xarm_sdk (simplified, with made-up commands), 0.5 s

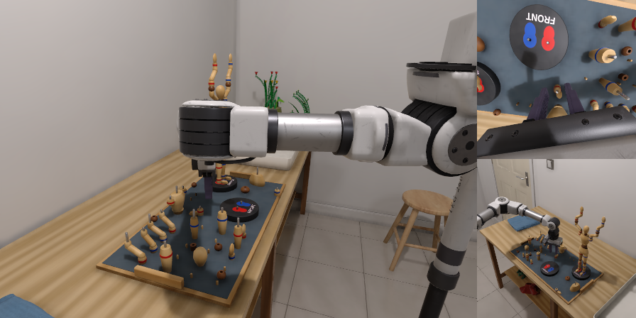R 736 -201 93, -2 -1 -100, -38 93 0, 32. Base. Camera 395 523 486, 30 -89 -34, -94 -33 1
arm.set_servo_cartesian([735.8, -201.4, 92.5, -179.9, -1.2, -157.9])
arm.set_gripper_position(247)
base.move(0.0, 0.0, 0.0)

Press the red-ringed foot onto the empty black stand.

arm.set_servo_cartesian([765.5, -198.7, 71.0, -179.6, -0.7, -155.8])
